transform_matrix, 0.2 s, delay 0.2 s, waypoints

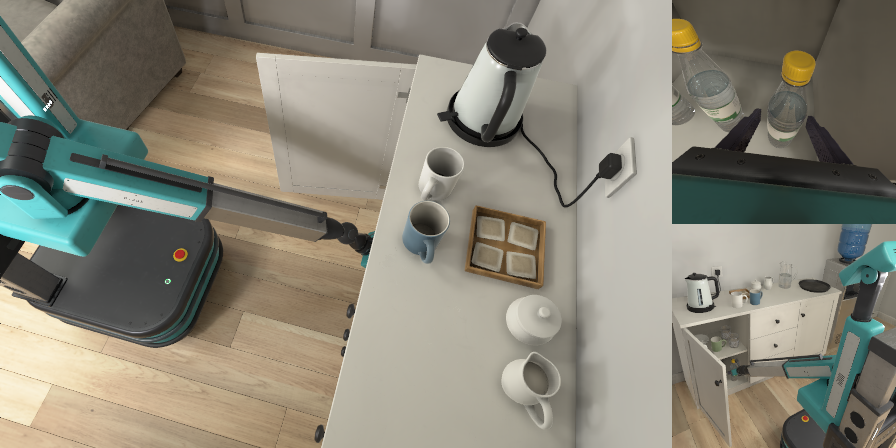R 943 234 191, 77 0 -64, 0 -100 0, 84. Camera 840 -374 1612, -10 45 -89, 97 26 2
matrix: 0.642 0.004 0.766 0.943 0.003 -1.000 0.002 0.234 0.766 0.001 -0.642 0.191; gripper: 0.084

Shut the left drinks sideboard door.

matrix: 0.640 -0.003 0.768 0.851 -0.003 -1.000 -0.001 0.230 0.768 -0.002 -0.640 0.201
